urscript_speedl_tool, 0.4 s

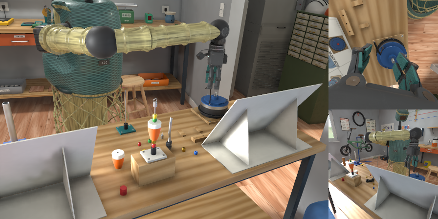R 235 429 1174, 1 100 0, 3 0 100, 67. Camera 613, 2 44 90, 100 -5 0

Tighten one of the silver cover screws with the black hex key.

speedl(in_tool([0.000, -0.001, 0.007, 0.00, 0.00, 0.00]), a=5)
rq_move(254)
